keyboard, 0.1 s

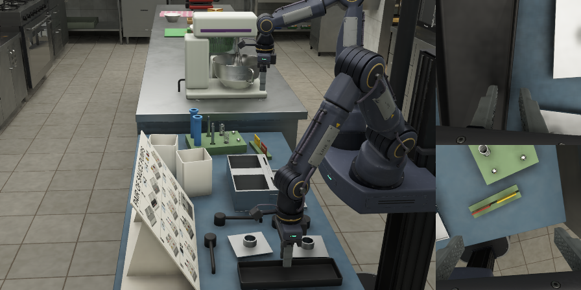R 179 548 1841, 0 100 0, 10 0 100, 110. L 187 790 1070, 0 100 0, -8 0 100, 26. Base. Camera 820, 1 40 92, 100 -1 0

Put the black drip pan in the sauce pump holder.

-
